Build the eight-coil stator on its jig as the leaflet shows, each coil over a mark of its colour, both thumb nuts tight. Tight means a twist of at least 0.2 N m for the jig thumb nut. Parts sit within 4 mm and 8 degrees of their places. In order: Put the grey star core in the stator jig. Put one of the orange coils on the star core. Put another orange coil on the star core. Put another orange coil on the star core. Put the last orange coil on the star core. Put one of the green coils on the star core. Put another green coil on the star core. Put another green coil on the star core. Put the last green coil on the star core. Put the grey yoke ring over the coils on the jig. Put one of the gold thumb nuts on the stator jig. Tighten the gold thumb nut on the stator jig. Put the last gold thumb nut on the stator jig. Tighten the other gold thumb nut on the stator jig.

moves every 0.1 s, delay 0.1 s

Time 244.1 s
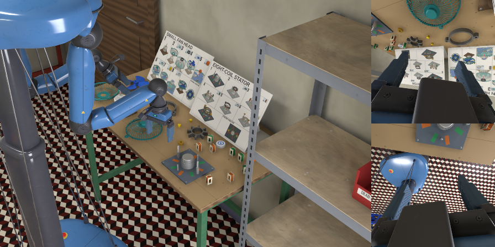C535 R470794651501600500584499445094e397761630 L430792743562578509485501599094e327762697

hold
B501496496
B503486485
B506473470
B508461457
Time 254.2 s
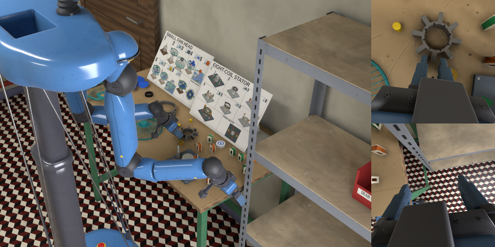C535 R543822592540587530561500421094e443784594 L489844720544584532559500419023e386783682

L502504501
hold
hold
L500500500500500500477
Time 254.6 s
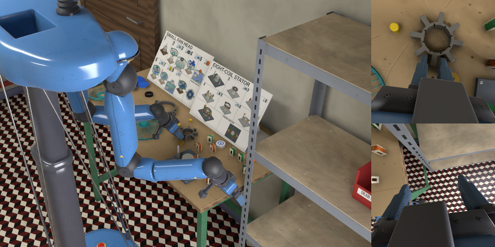C535 R543822592540587530561500421094e443784594 L490846721544584532559500419023e387783683

hold
hold
hold
hold
hold
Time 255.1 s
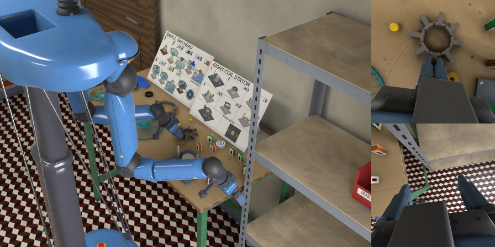C535 R543822592540587530561500421094e443784594 L490846721544584532559500419009e387783683

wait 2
L500492500
L500484500
L501472497501501499500
L499464492
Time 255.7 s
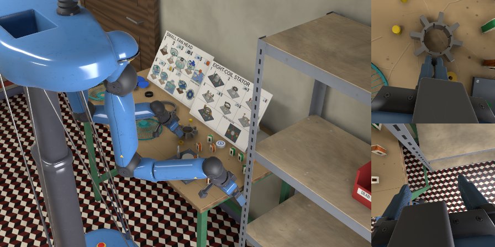C535 R543822592540587530561500421094e443784594 L490841721544584532559500419009e387783682

L499456484501503499500
L499455474500505500500
L499464461500507500500
L499476451501509499500
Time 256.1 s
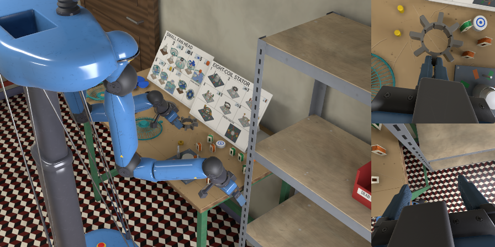C535 R543822592540587530561500421094e443784594 L489823712546584529554500416009e385783681

L499487445501511499500
L499494442500511500500
L498499442499511500500
L498503443500511499500
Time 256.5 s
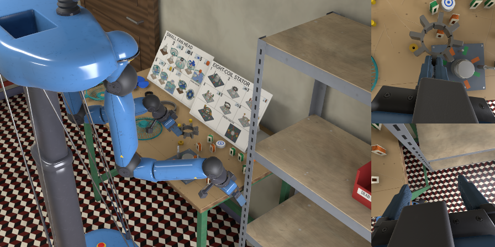C535 R543822592540587530561500421094e443784594 L489819688549584522540501409009e382784680

L498513448500510499500
L498523456499509499500
L499523470499506499500
L499518483500503499500
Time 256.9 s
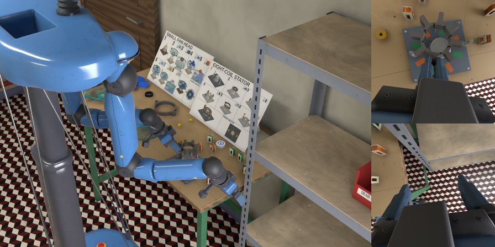C535 R543822592540587530561500421094e443784594 L488826667552584515527500404009e381784679

L499509493
hold
hold
L499502500
L499506500
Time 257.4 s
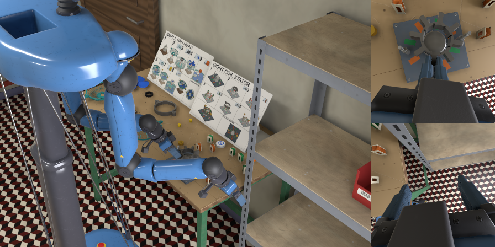C535 R543822592540587530561500421094e443784594 L488830664552584514526500403009e381784679

L499508500
L499508500501500498500
L499508500
L500507500500500499500
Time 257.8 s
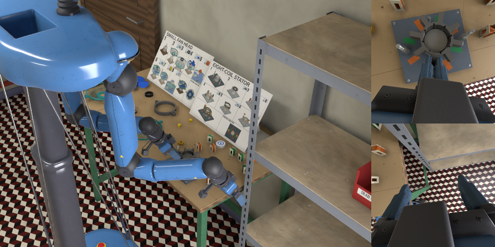C535 R543822592540587530561500421094e443784594 L488834664553584515526501403009e380784679

L500504500
hold
hold
L499501500500500500510
L499501500500500500505
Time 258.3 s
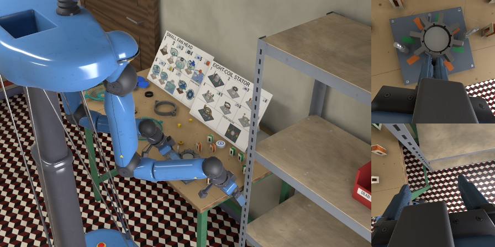C535 R543822592540587530561500421094e443784594 L488836664553583515526500403009e380784679

hold
hold
hold
hold
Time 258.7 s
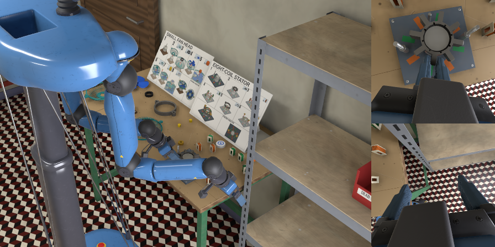C535 R543822592540587531561500421094e443784594 L488836664553583515526500403014e380784679

L500491500
L500477500
L502470505
L505469513500498501500
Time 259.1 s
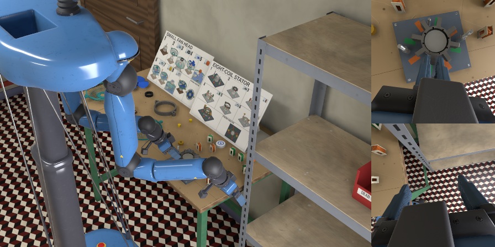C535 R543822592540587530561500421094e443784594 L488830665554583514526500403014e380784679

L503476524500497502520
L496488537499496502500
L497496544499495501500
L507499543500494501500
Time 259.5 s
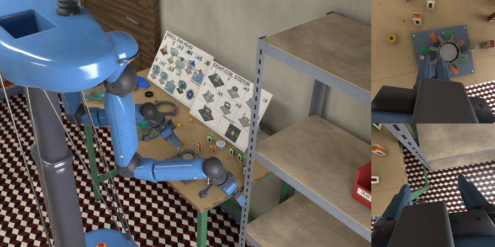C535 R543822592540587531561500421094e443784594 L488821677551585516530500405015e380784679

L522501534500494502500
L536503521500495502500
L539510513500496502500
L531522511500496501500
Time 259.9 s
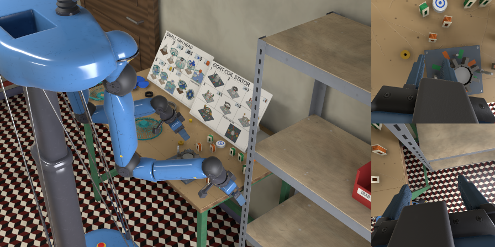C535 R542822592540587530561500421094e443784594 L499823690547586519538500407034e390783680

L519525510500497500500
L508520507
L501512503500499500500
L500504501
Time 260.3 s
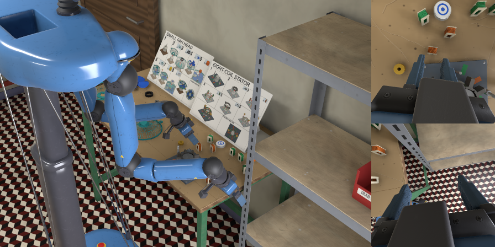C535 R543822592540587530561500421094e443784594 L506832694546587521541500409034e399781680

hold
hold
hold
hold
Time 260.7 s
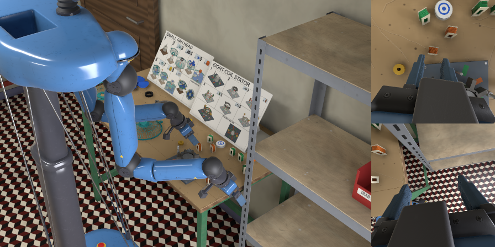C535 R543822592540587531561500421094e443784594 L506833694545587521542500409034e400781680

L500505501
L502510502
L506515504
L509518505499500500500
